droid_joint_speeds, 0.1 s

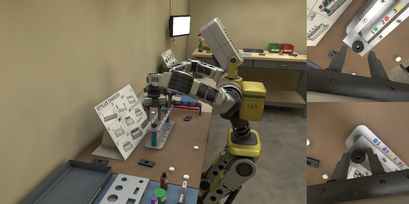R joints 98 38 -93 108 97 -90 -164, 410 -128 134, 0 0 -100, -81 58 0, 39. L joints 127 42 -122 110 -66 77 -3, 409 183 171, 0 0 -100, -86 -50 0, 46. Torso joints 402. Base. Camera 87 1332 707, 26 -90 -35, -96 -27 0

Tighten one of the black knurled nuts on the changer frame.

[0.00, 0.00, 0.00, 0.00, 0.00, 0.00, 0.00, 0.65, 0.00, 0.00, 0.00, 0.00, 0.00, 0.00, 0.00, 0.58, 0.000, 0.000, 0.000, 0.00]
